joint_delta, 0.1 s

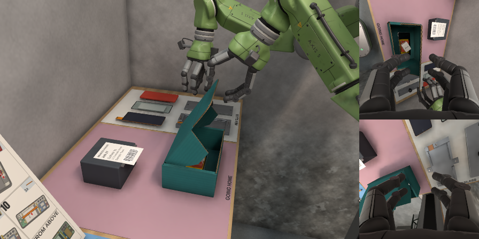R joints 3 -7 50 67 138 136 -119, 515 -179 982, 6 16 -99, -37 -91 -17, 55, tips 18 -36 147, 18 35 147, -18 35 147, -18 -35 147. L joints -39 -20 38 113 111 134 -20, 427 16 1071, 50 0 -86, 86 -1 50, 39, tips 18 28 146, 18 -27 146, -18 -28 146, -18 29 146. Torso joints 837. Base. Camera 384 658 1342, 19 -85 -50, -97 -23 3

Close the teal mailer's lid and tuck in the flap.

R427565437460523424534532t500483500i500518500m500518500r500482500 L514517486484517487507492t500496500i500504500m500504500r500497500 B500500500
